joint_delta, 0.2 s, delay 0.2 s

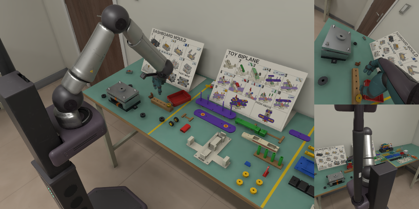R joints 20 44 7 101 -121 -40 57, 539 -1 133, 2 4 -100, 51 86 5, 38, tips 15 20 124, 24 73 126, 6 73 126, -10 40 66, -21 39 59. Torso joints 752. Base. Camera -232 -829 941, 52 58 -63, 69 -72 -8

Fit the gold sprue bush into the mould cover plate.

R534599478406484458460501t500500500i500500500m500500500r500500500l500500501 B500500500
